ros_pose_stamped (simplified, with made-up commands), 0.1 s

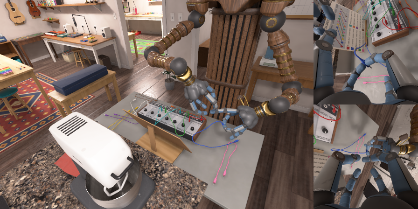R 649 111 331, -24 51 -82, 40 83 40, 52, tips 0 -36 179, 35 0 179, 0 36 179, -36 0 179. L 610 191 203, 34 -75 -57, -91 -41 0, 4, tips 0 10 162, 115 0 177, 0 -13 162, -116 0 177. Base. Camera 1343 325 879, -62 -51 -59, -58 81 -9
right_pose: {position: {x: 0.6491, y: 0.1108, z: 0.3310}, orientation: {x: -0.167, y: -0.940, z: -0.241, w: 0.173}}
right_gripper: {position: 0.0524}
right_thumb: {thumb_x: 0.0000, thumb_y: -0.0357, thumb_z: 0.1791}
right_index: {index_x: 0.0354, index_y: -0.0001, index_z: 0.1792}
right_middle: {middle_x: 0.0001, middle_y: 0.0363, middle_z: 0.1791}
right_ring: {ring_x: -0.0363, ring_y: 0.0000, ring_z: 0.1790}
left_pose: {position: {x: 0.6101, y: 0.1906, z: 0.2029}, orientation: {x: 0.746, y: -0.479, z: 0.388, w: 0.252}}
left_gripper: {position: 0.0037}
left_thumb: {thumb_x: 0.0000, thumb_y: 0.0101, thumb_z: 0.1617}
left_index: {index_x: 0.1153, index_y: 0.0000, index_z: 0.1772}
left_middle: {middle_x: -0.0001, middle_y: -0.0132, middle_z: 0.1619}
left_ring: {ring_x: -0.1156, ring_y: 0.0000, ring_z: 0.1773}
base: {forward: 0.0000, left: 0.0000, turn_left: 0.000}

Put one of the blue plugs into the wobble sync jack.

right_pose: {position: {x: 0.6430, y: 0.1242, z: 0.3071}, orientation: {x: -0.169, y: -0.939, z: -0.245, w: 0.169}}
right_gripper: {position: 0.0523}
right_thumb: {thumb_x: 0.0000, thumb_y: -0.0353, thumb_z: 0.1790}
right_index: {index_x: 0.0355, index_y: 0.0000, index_z: 0.1792}
right_middle: {middle_x: 0.0002, middle_y: 0.0367, middle_z: 0.1794}
right_ring: {ring_x: -0.0366, ring_y: -0.0007, ring_z: 0.1793}
left_pose: {position: {x: 0.6098, y: 0.1888, z: 0.2017}, orientation: {x: 0.746, y: -0.480, z: 0.388, w: 0.251}}
left_gripper: {position: 0.0000}
left_thumb: {thumb_x: 0.0000, thumb_y: -0.0114, thumb_z: 0.1406}
left_index: {index_x: 0.1152, index_y: 0.0000, index_z: 0.1773}
left_middle: {middle_x: -0.0006, middle_y: 0.0205, middle_z: 0.1268}
left_ring: {ring_x: -0.1153, ring_y: 0.0000, ring_z: 0.1765}
base: {forward: -0.0001, left: 0.0000, turn_left: 0.000}
